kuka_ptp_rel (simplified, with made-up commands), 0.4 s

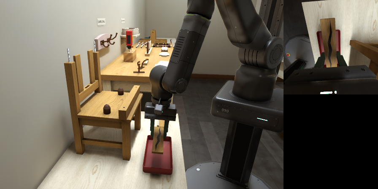R joints 30 56 106 -1 17 124, 378 -259 122, 2 -2 -100, 46 -89 3, 37. Torso joints 457. Base. Camera 942 35 531, -78 -51 -37, -55 83 1

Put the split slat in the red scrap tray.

PTP_REL {A1 -0.12, A2 0.81, A3 -0.91, A4 0.77, A5 1.33, A6 0.36}
GRIP(19.8)
